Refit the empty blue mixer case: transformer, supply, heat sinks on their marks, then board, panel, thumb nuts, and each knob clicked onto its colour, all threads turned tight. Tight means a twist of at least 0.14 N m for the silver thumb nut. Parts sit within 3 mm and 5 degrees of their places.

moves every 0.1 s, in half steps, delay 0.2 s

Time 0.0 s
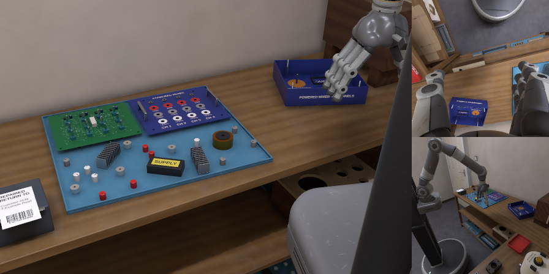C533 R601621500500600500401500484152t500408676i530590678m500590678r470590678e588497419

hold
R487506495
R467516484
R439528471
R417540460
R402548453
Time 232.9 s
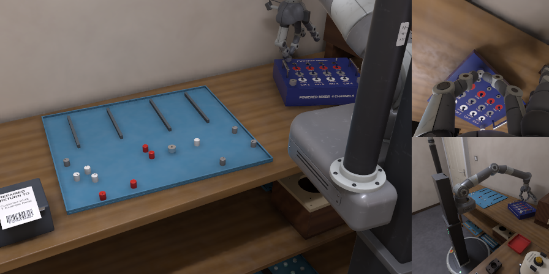C533 R577656634502600504561496579008t500484676i530625657m500515678r470624657e567559537

R502514499500438500500
R500510500500522500500
R500510500498584501500
R500512500498604501500
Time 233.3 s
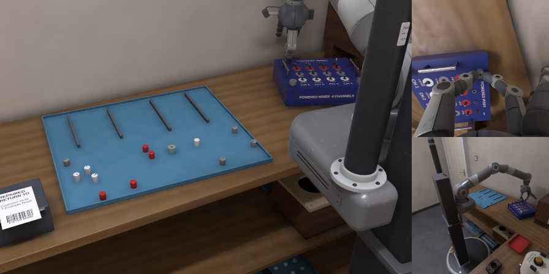C533 R578658633500600505512495599008t500484676i530625657m500515678r470624657e572555537

R500510500499608498500
R500510500499608498500e468536503
R500510500500608500500t500499499
R500510500500608500500
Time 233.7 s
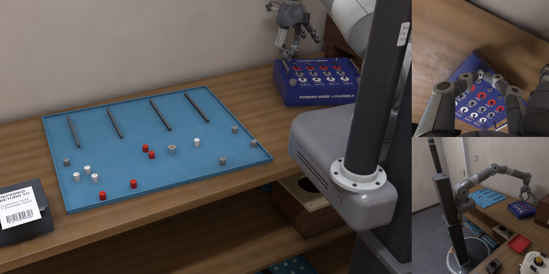C533 R577658634503600503577496563008t500484676i530625657m500515678r470624657e567559537

R500510500498606501500
R498510501498606501500
R498510501500608500500
R498508501500606500500t500500501
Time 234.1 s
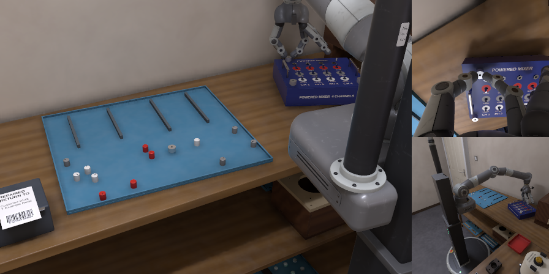C533 R578658634504600500599496488008t500483675i530625657m500514678r470624657e564566538

R498508501498606501500
R498504501498580501500m500500501
R497496499500500500500t500501501
R496490498500428500500
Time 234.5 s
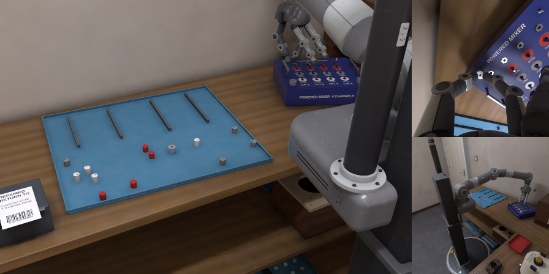C533 R578658634503600497562496422009t500483676i530625657m500515678r470624657e563571540

R496492498500400500500
R499496498500396500500e497476492
R499498498500396500500
R499498498500396500500t500500499
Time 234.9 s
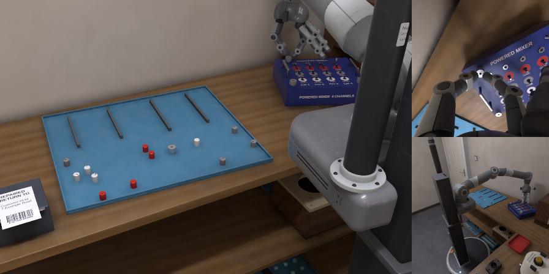C533 R577657634504600499593496462008t500483676i530625657m500515679r470624657e563568539

R502500499500396500500
R502500499500396500500
R500500500500398500500
R499498498500398500500
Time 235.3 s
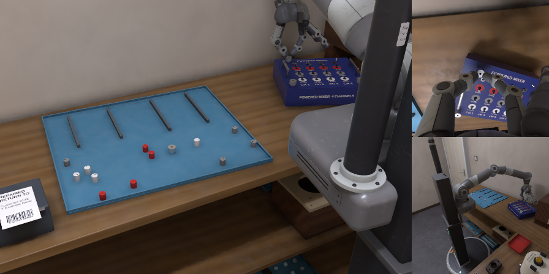C533 R577657634504600502591496541008t500484676i530625657m500515679r470624657e565562538

R502500499500396500500
R503510498500396500500
R502514499500412500500
R500512500500486500500e497506502
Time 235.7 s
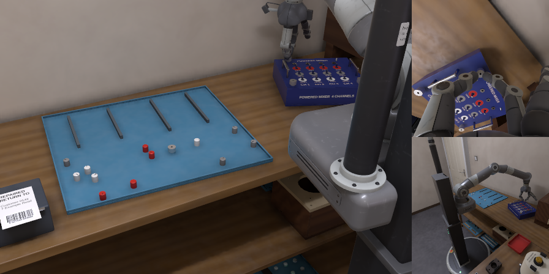C533 R578657633501600504533496594008t500484675i530625657m500515679r470624657e570557537

R497512499498566501500
R497512499498600501500
R497510499500608500500t500500501
R497510499500608500500m500501500
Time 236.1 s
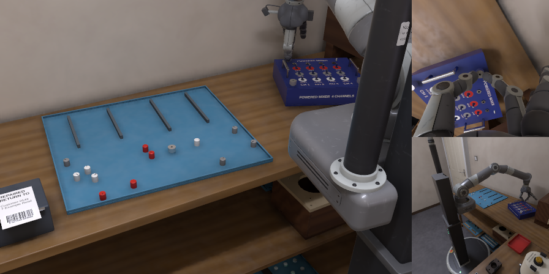C533 R578658634501600504539495592008t500483675i530625657m500514678r470624657e570557537

R497510499498608501500
R498510501498608501500
R498510501500606500500
R498510501500606500500m500500501
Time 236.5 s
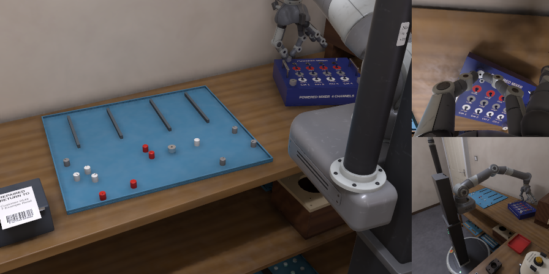C533 R578658634504600502594496535008t500484676i530625657m500515677r470624657e565562538

R499510503500606500500
R499510503498606501500t500499500
R499510503498606501500e497538507
R499508503500602500500
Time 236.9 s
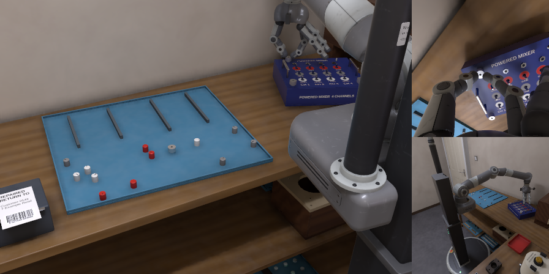C533 R578658634504600499590496457008t500484676i530625657m500515678r470624657e563567539

R498502501499534498500m500499501
R497494499500450500500
R499492498500406500500
R499494498500396500500
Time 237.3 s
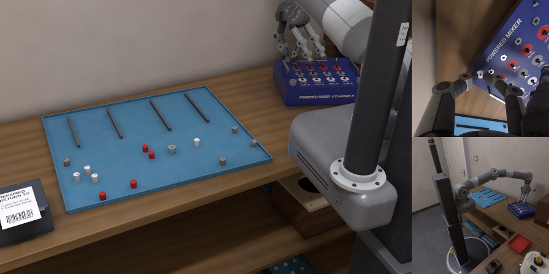C533 R578658634503600497566496425009t500483676i530625657m500515678r470624657e563572540

R499496498500396500500m500500499
R499498498500396500500
R499498498500396500500
R500500500500398500500e509478496
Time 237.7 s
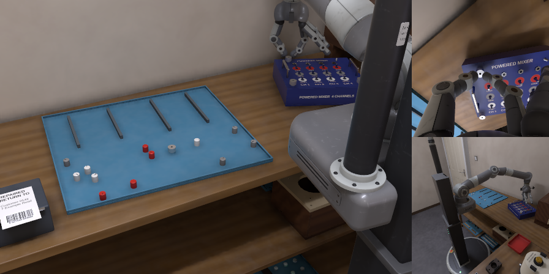C533 R578657634504600500600496494008t500483676i530625657m500514678r470624657e563566538

R502500499500398500500
R502500499500396500500
R500500500500396500500
R502506499500396500500
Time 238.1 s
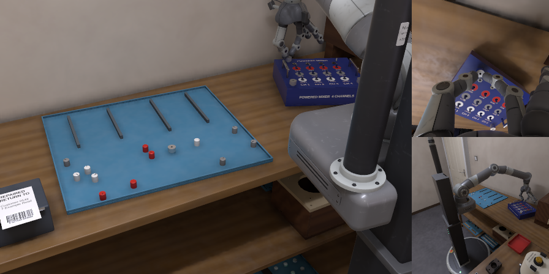C533 R577657634503600503573496568008t500483676i530625657m500515678r470624657e566560537

R502514499500398500500
R502510499500426500500
R502508499500468500500
hold
